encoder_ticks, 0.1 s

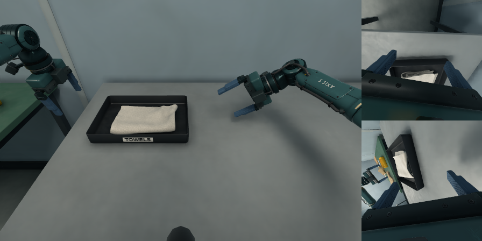R joints 78 35 -78 50 -50 70 -172, 632 -173 898, 13 78 -61, -1 -61 -79, 110. L joints 91 43 -84 52 90 -85 -90, 623 383 920, 17 -9 -98, 97 -15 18, 110. Torso joints 315. Base. Head 0 40. Camera 114 0 1253, 77 0 -64, 0 -100 0
2935,2447,1165,2621,1474,2844,91,110,3082,2543,1091,2644,3074,1081,1020,110,315,0,0,2048,2048,2504

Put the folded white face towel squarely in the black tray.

2935,2448,1165,2623,1474,2842,92,110,3082,2542,1091,2646,3074,1081,1022,105,315,0,0,2048,2048,2504
